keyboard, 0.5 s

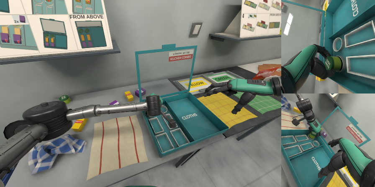R 328 281 269, -20 97 16, -74 -25 63, 96, tips 15 -12 123, 23 106 124, 6 106 125, -10 40 66, -21 39 60. L 62 427 364, -32 89 33, -64 6 -76, 47, tips 16 -15 124, 24 -77 125, 6 -79 125, -10 -43 56, -22 -42 51. Base. Head 0 33. Camera 491, 0 66 76, 100 0 0

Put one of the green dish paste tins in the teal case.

L> f10 s1 x15
